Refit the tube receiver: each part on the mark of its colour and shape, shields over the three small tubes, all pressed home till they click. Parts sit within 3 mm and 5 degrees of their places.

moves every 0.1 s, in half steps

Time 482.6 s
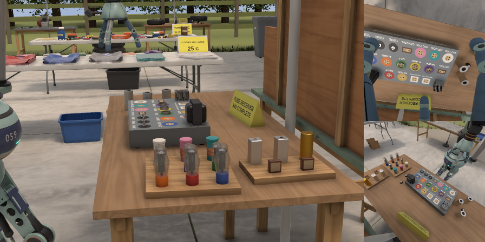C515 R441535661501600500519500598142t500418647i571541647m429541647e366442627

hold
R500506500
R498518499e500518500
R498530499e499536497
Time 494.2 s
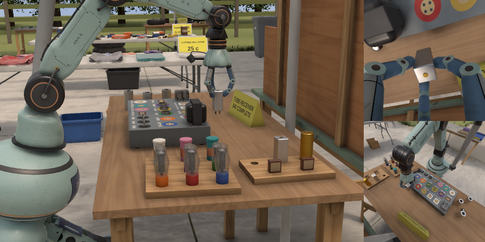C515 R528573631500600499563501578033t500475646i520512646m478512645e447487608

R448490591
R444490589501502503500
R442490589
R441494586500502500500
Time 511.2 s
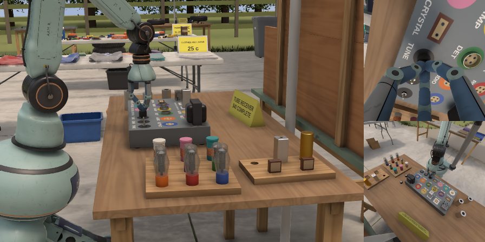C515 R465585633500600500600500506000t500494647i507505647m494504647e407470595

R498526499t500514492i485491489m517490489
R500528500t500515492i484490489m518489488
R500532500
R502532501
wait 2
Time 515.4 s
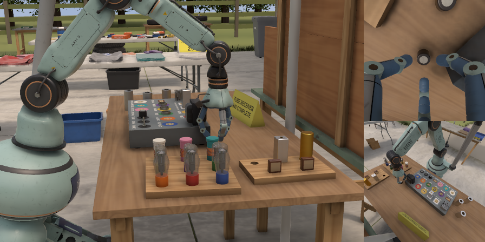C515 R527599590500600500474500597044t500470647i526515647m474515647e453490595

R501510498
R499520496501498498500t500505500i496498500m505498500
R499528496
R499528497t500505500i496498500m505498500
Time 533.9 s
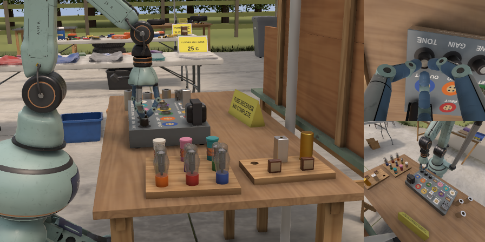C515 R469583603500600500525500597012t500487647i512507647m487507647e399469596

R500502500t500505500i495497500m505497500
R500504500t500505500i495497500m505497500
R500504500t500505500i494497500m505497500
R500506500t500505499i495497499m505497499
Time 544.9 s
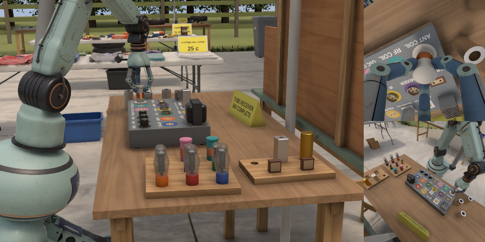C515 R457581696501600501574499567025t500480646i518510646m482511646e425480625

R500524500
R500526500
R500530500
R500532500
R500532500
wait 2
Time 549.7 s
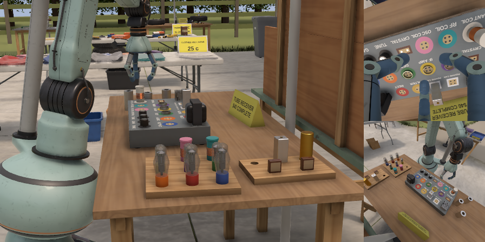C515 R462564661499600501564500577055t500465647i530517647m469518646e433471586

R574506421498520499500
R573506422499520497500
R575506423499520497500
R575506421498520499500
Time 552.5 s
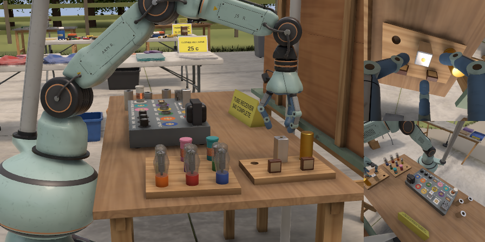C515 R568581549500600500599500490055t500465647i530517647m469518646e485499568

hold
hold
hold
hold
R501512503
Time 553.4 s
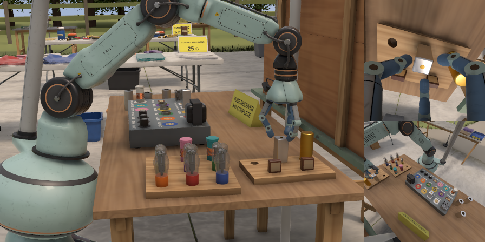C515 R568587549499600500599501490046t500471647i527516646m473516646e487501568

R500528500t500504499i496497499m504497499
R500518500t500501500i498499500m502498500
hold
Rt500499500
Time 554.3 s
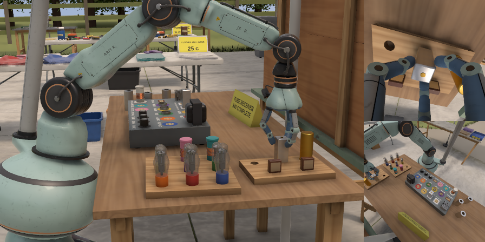C515 R568591549499600500599501490035t500476647i523514647m478513647e488502568

Rt500512495i485490493m515491493
Rt500513494i483489492m516490492
hold
Ri484491492m516492493
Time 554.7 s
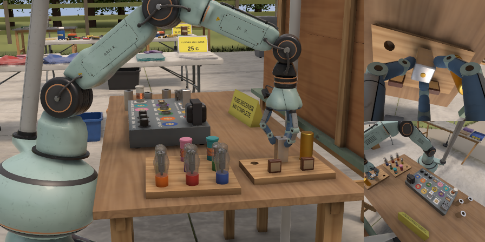C515 R568591549499600500599501490033t500477646i522513646m478512646e488502568

hold
hold
R500482500
R499466504
R490458518500506500500
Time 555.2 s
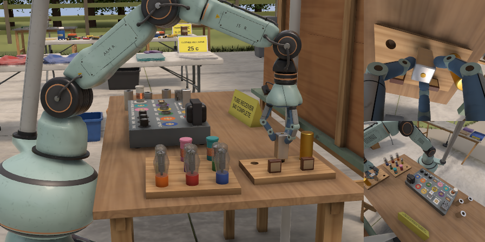C515 R568588550499600500599501490033t500477646i522513646m478512646e487501568

R482456538500512500500
R470458562500520500500
R460464580500526500500
R453466590500530500500
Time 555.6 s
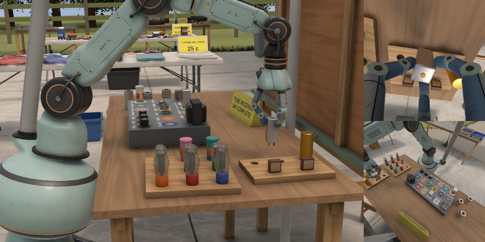C515 R562579562500600500597500476033t500477646i522513646m478512646e479493574

R454470590500530500500
R454472592499532502500
R454474592499532502500
R454474590500530500500
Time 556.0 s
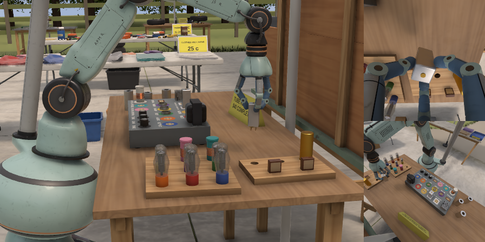C515 R552573582500600499589500454033t500477646i522513646m478512646e469486582

R454474592502530501500
R454474590502530501500
R454474590499532502500
R454474590499530502500
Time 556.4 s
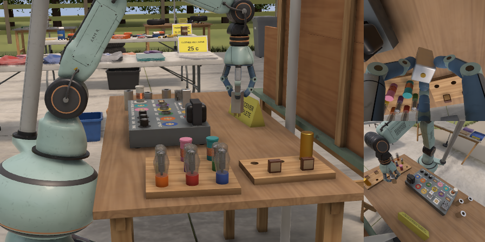C515 R542567602500600499576500435033t500477646i522513646m478512646e460481587

R454474590502530501500
R454474592502532501500
R455474589500532500500i484490492m517493493
R454474590500530500500
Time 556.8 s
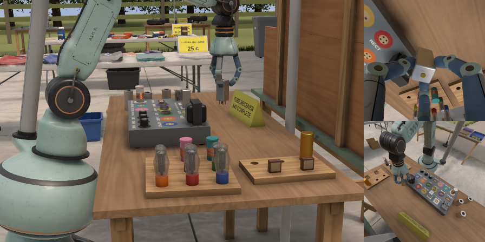C515 R533562622500600499559500419033t500477646i522513646m479512646e454479591

R454474592500530500500
R454474590500530500500
R456476591502532501500
R454476590502532501500
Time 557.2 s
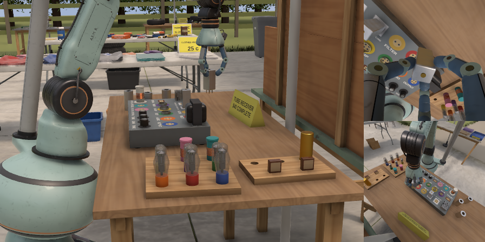C515 R523556642500600499539499408033t500477646i522513646m479513646e451479595

R454474590500530500500
R454476590500530500500
R454482592502532501500
R454494592502532501500
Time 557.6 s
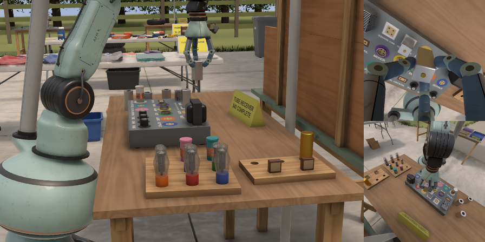C515 R513551662500600500517500401033t500477646i522513646m479513646e451480601

R454508590500530500500
R461530582500528500500
R465552571502524501500
R474572550502518501500i483491492
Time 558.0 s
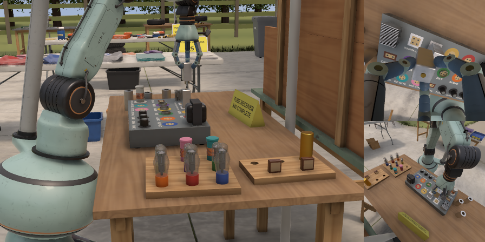C515 R504557680500600500496500400033t500477646i522513646m479513646e452485611

R483584532500512500500
R493574517
R496552505
R498526499502500501500
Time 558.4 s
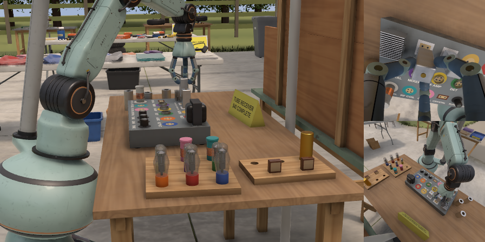C515 R501573685500600499490499400033t500477646i522513646m479513646e454488615

hold
hold
hold
R501502498
R501506498
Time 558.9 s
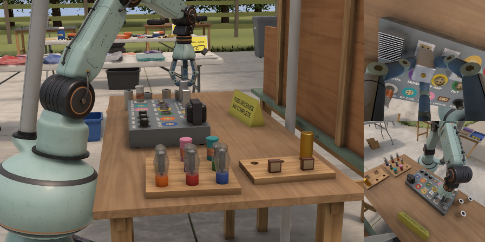C515 R501574685500600500490500400033t500477646i522513646m479513646e454488615

R501508498501502498500
R501508498
R501508498
R501510498t500511496i483491492
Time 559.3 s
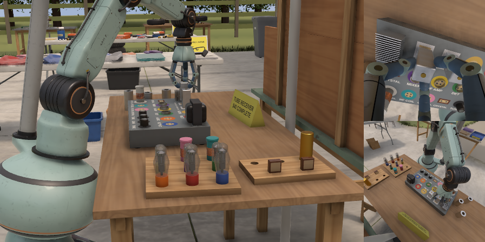C515 R502576684500600500489500401033t500477646i522513646m479513646e454488615

R500510500
R500508500
R500508500
R500510500
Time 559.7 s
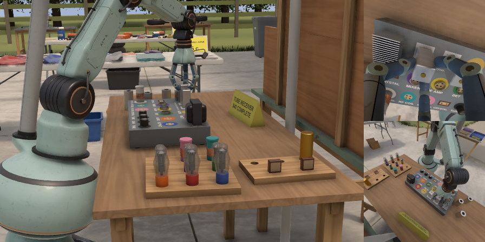C515 R502578684500600500489500401033t500477646i522513646m479513646e454489615

R500510500
R500508500
R500506500
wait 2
R500500500
hold
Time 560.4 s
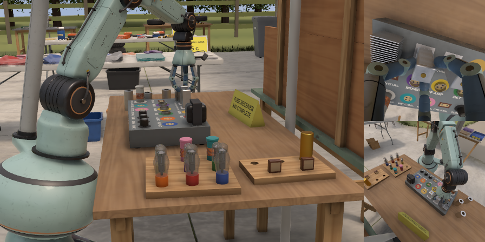C515 R501579684500600500489500401033t500477646i522513646m479513646e455489616

hold
hold
R500500500
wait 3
Rt500507497i487494495m512495495
Rt500502499i496498499m504498499
Rt500499500i501501500m499501500
Rt500497500i503502500m497502500
Rt500494500i504502500m496503500
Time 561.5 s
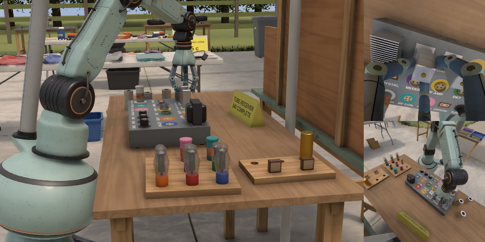C515 R501579684500600500489500401037t500475646i523514647m477513646e454489616

Rt500491500i506503500m494504500
Rt500494500i504501500m496502500
hold
R500498500
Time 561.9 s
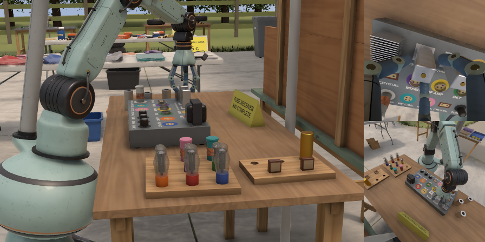C515 R501579684500600500489500401049t500468646i528516647m472516646e455489616

R500488500
R500478500
R500470500
R500468500t500507500i494497500m506497500
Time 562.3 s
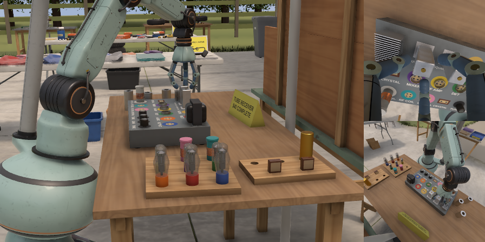C515 R502575684501600500489500401049t500468646i528516647m472516646e454488615

R497478501t500511500i489494500m510494500
R497490501t500511500m510494500
R497496501t500512500i489494500m510494500
R498498499499500502500t500502500i497498499m503498499
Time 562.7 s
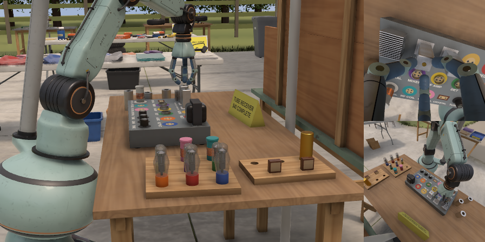C515 R501572684500600500489500401025t500480646i518510647m482510647e453487614

Rt500506497i491495496m508495496
Rt500502499i497498499m502499499
R500502500t500507498i492495497m507496497
R500504500t500509497i489494495m511494495
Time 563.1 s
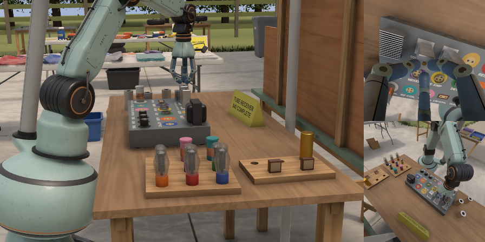C515 R501572684500600500489500401013t500485645i512507645m487507645e453488614

R500506500t500498501i501500501m499501501
R500506500t500501500i497498499m502499500
R500510500t500495503i506503504m494504504
R500512500t500502499i498499499m502499499
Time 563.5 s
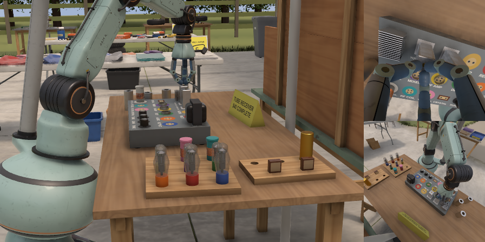C515 R501573684500600500489500401006t500487645i508504644m490506644e454488615

R502514501t500507497i492496496m508495496
R500516500t500498502i504502502m498501502
R500520500t500495504i506504503
R500524500t500491506
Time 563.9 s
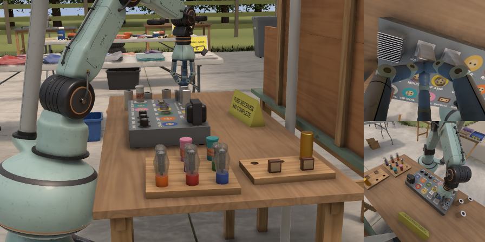C515 R501574684500600501489501401001t500491643i507504643m492504643e454488615

R500530500t500490505i507505504m494504504
R500534500t500489505i508505504m492505504
R501534498t500487506i509505505m491505505
Rt500486507i510506506m490506506
Rt500484507i511506506m489507506
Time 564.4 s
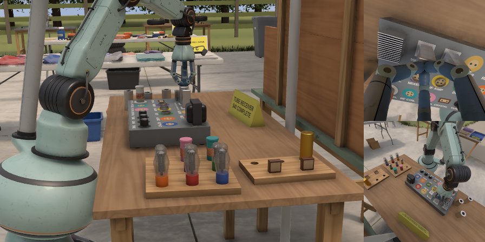C515 R501574684500600501489502401002t500491643i508504644m492504644e454488615

Rt500483508i513507507m488507507
R500530500t500474507i521512506m480512506
R500514500t500469507i524514506m476515506
R503498499t500468506i526516505m475516505
R506486494t500484502i521513503m480512503
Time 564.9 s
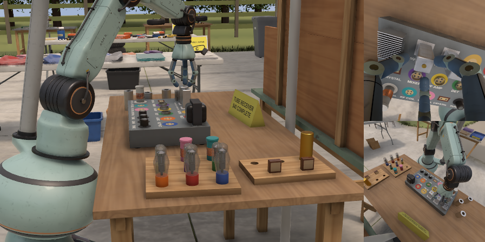C515 R501573684500600500489500401054t500461650i527516648m471517649e454488615

R515474480t500503498i516509501m495503499
R530474451t500505497i502501498m501499498
R546484429500498500500t500504497i495497498m504497498
R554492416
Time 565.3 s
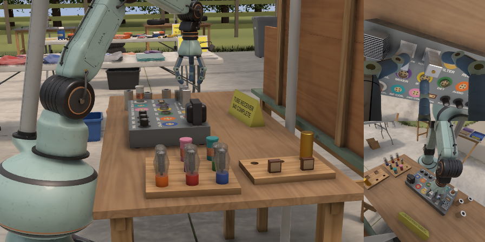C515 R509569672500600500490500400055t500466647i532519647m470518647e454485609

R558498411500498500500i495497499
R561502408
R560504410500498500500
R559506412
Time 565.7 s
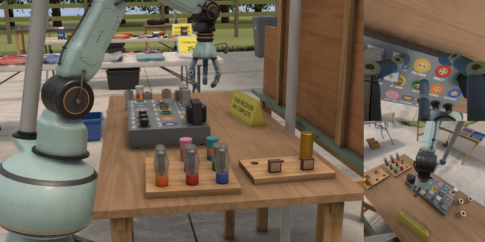C515 R522569653499600501492501400052t500466646i529517646m471517647e456483602

R558506409498498499500
R558504411498496499500
R560504410
R559506412
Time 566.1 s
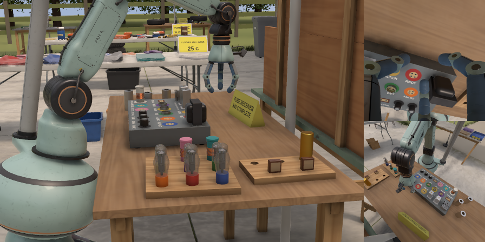C515 R534570633499600500493500400052t500466646i529517646m471517647e459483596

R558506409498498499500
R558506411
R559506412501498498500
R560506410501498498500
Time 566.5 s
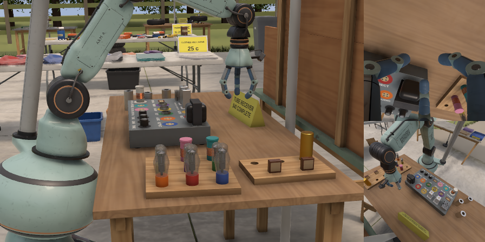C515 R547572613500600501495501400052t500466646i529517646m471517647e465485592

R560506410
R560506410498498499500
R558506409
R560506410500498500500
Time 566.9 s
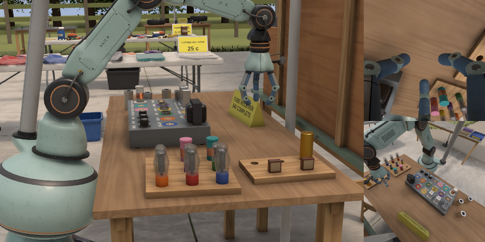C515 R560573593499600500496500400052t500466646i529517646m471517647e474490586

R559506412500498500500
R560506410
R558506411499498497500
R558506411499496497500
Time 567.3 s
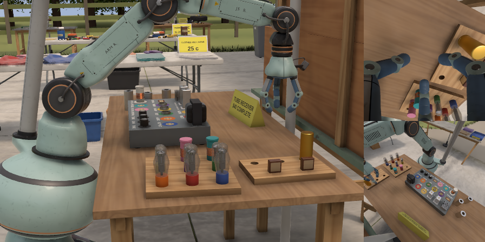C515 R572574574500600500498500400052t500466646i529517646m471517647e485499578

R558508411
R559512412500498500500
R555516419
R541520437
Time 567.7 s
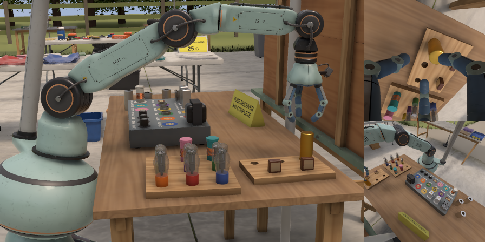C515 R584577555499600501499501400052t500466646i529517646m471517647e497516568

R525520460
R512510483
hold
hold
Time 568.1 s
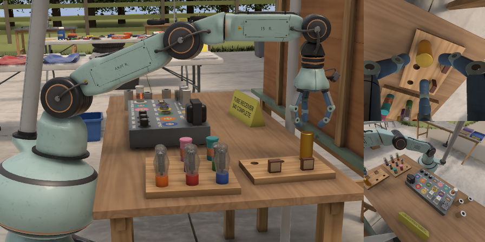C515 R586579552500600500499500400052t500466646i529517646m471517647e501524564

hold
hold
R502502501500498500500
R502514501
R500526500t500505500i496498500m505497500
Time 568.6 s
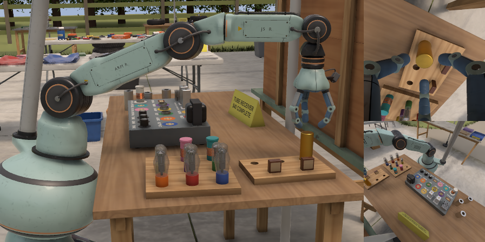C515 R587580552500600500500500400052t500466646i529517646m471517647e501524564

R500532500498500499500
R500532500i496498500m505497500
R500532500t500501500i499500500m501499499
R501528498t500504499i495497498m506497498
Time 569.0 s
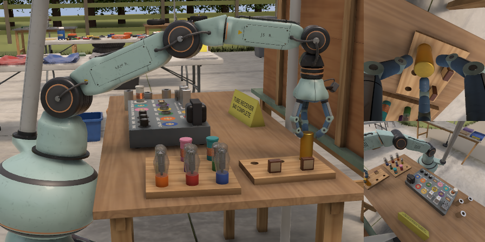C515 R587587552500600499500499400042t500471646i525515646m476514647e501523565

R500516500t500503500i498499500m501499500
R500506500t500504499i495497498m506497498
Rt500508497i490494496m511494495
Rt500508497i489493496m512493495
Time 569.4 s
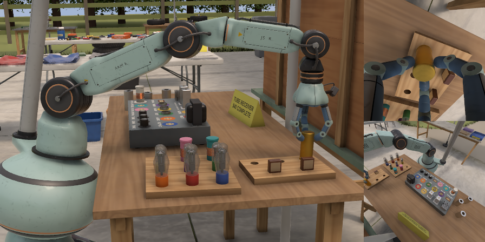C515 R587589552500600499500499400032t500475645i521512645m480511645e501523565

Ri492495497m509495497
hold
Ri492496497
hold
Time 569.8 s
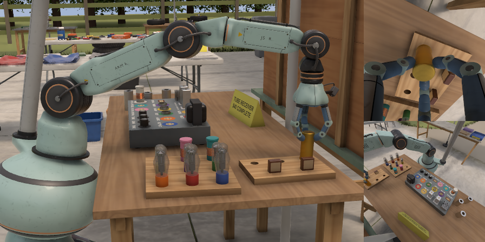C515 R587589552500600499500499400030t500476645i520511645m481511645e501523565

hold
R500482500
R497464503500498500500
R484460518500492500500
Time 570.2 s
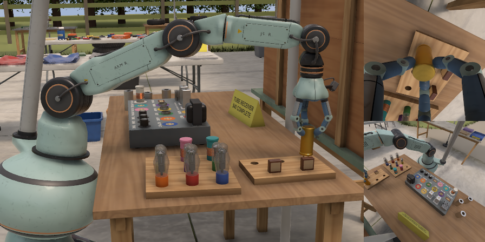C515 R586584552500600499501499400030t500476645i520511645m481511645e500522565

R470464536500484500500t500507498i491495497m509494496
R451468560500474500500t500508497i490494496m510493495
R437476574502466501500t500510496i488493494m512492494
R428480582502462501500i487493494m513492494
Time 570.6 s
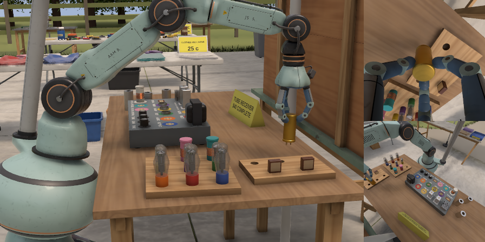C515 R575579566500600500522500402030t500476645i519511645m481511645e491506573

R429484584500462500500
R429486584499462502500i488493494
R429488584499462502500
R429488584501462503500
